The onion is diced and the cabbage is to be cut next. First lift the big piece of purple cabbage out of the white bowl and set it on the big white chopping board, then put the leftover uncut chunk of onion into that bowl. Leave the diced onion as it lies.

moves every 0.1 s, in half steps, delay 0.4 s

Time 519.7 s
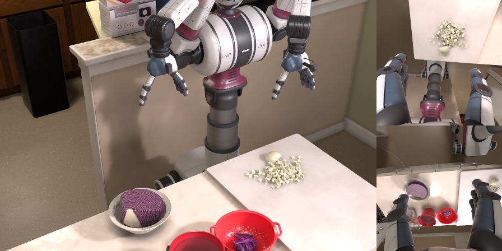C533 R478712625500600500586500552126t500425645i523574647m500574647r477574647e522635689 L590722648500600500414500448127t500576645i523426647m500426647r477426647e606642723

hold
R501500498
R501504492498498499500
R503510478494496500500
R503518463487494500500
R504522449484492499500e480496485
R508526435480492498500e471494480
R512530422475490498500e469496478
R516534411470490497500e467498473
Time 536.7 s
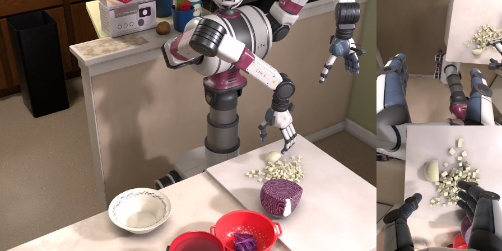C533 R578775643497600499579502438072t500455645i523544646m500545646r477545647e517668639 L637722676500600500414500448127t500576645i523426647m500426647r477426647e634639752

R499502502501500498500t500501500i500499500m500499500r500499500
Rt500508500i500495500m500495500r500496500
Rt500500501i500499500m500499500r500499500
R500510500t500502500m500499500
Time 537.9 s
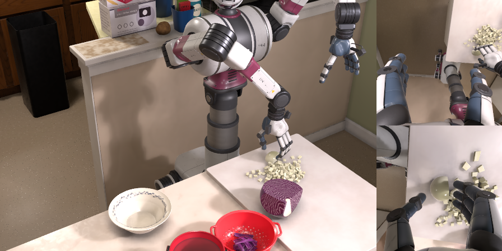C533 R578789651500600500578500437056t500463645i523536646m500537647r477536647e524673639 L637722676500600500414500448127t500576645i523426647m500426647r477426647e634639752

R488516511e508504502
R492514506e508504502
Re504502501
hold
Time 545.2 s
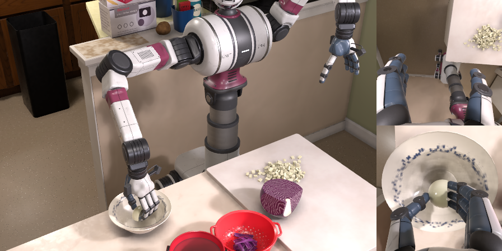C533 R458790572499600500578501437034t500472644i523524646m500524646r477525646e438695640 L637722676500600500414500448127t500576645i523426647m500426647r477426647e634639752

R500512500
hold
hold
hold
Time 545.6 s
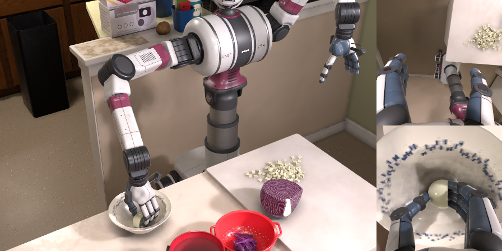C533 R459796571499600500578501437034t500472644i523524646m500524646r477525646e440698638 L637722676500600500414500448127t500576645i523426647m500426647r477426647e634639752

R497506501t500510498i500493498m500493498r500493498
R497502501t500504500i500498500m500498500r500498500
R497498501t500499500i500501500m500501500r500501500
R499496502
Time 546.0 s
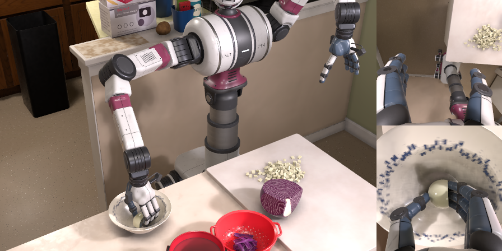C533 R459796571499600500578501437034t500473644i523524646m500525646r477525646e441698637 L637722677500600500414500448127t500576645i523426647m500426647r477426647e634639752

R500492500t500498500i500502500m500502500r500502500e490506505
R500484500t500500499i500500499m500500499r500500499e490502505
R498464499t500495500i500506500m500505500r500505500
R500440500m500505500
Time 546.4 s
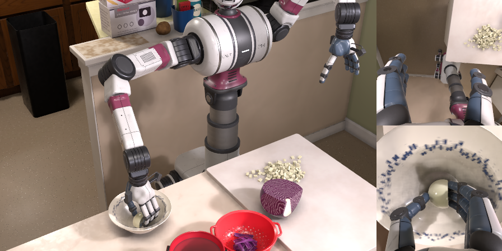C533 R458796571499600500578501437037t500471644i523526647m500526647r477526647e441697637 L637722676500600500414500448127t500576645i523426647m500426647r477426647e634639752

R500420500t500487501i500514501m500513501r500513501
R501410504t500496501i500505500m500505500r500505500
R503408509t500490501i500510500m500511500r500511500
R506410514t500497500i500503500m500504500r500503500e481476526
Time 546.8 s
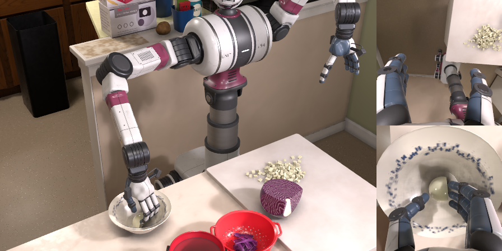C533 R458790571500600500578500437041t500469644i523528646m500528646r477529646e439697639 L637722676500600500414500448127t500576645i523426647m500426647r477426647e634639752

R510412522t500490500i500510500m500511500r500510500e478480529
R513416531t500496500i500503500m500503500r500503500
R514426536t500489500i500510500m500510500r500510500
R516436536t500492500
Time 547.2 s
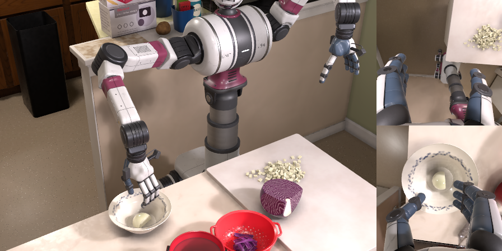C533 R459772573500600499578500437060t500460645i523538647m500538647r477538647e434691644 L637722676500600500414500448127t500576645i523426647m500426647r477426647e634639752

R514452530
R508468521
R505484512
hold
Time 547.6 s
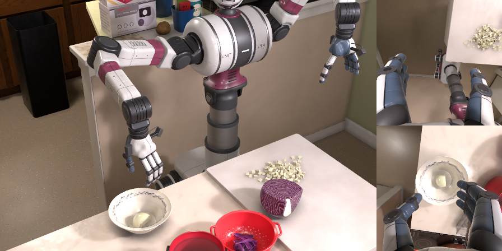C533 R461755579500600499578500437076t500453645i523546647m500546647r477546647e429687651 L637722676500600500414500448127t500576645i523426647m500426647r477426647e634639752

R500500500
hold
hold
hold
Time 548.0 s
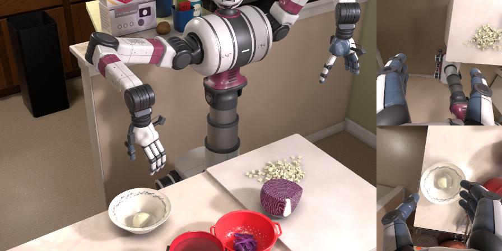C533 R463749583500600500578500437084t500448645i523550647m500550647r477550647e428684654 L637722676500600500414500448127t500576645i523426647m500426647r477426647e634639752

hold
hold
hold
hold
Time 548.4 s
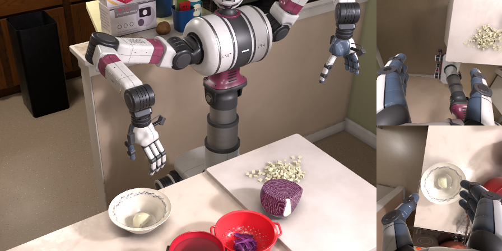C533 R463749583500600500577500437084t500448645i523550647m500550647r477550647e428684654 L637722676500600500414500448127t500576645i523426647m500426647r477426647e634639752

hold
hold
hold
hold
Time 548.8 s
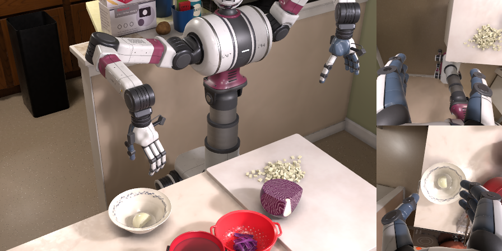C533 R463749583500600500578500437084t500448645i523550647m500550647r477550647e428684654 L637722676500600500414500448127t500576645i523426647m500426647r477426647e634639752

done
